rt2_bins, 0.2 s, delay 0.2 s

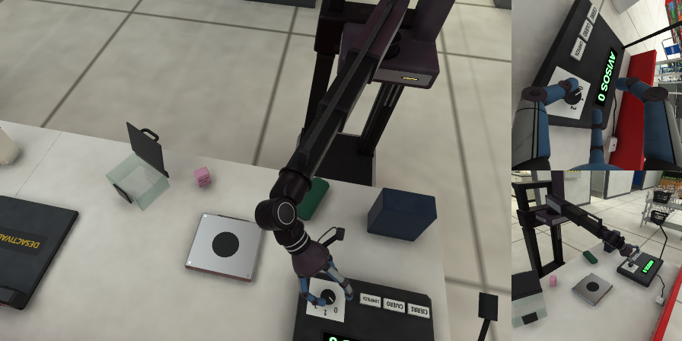R 963 -76 141, 35 68 -65, 92 -10 38, 62, tips 0 -39 147, 34 19 146, -34 20 146. Camera 1215 -217 952, -56 -12 -82, -21 98 0

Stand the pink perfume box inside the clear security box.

0 108 100 129 123 117 107 144 128 128 128 128 128 128 128 128 128
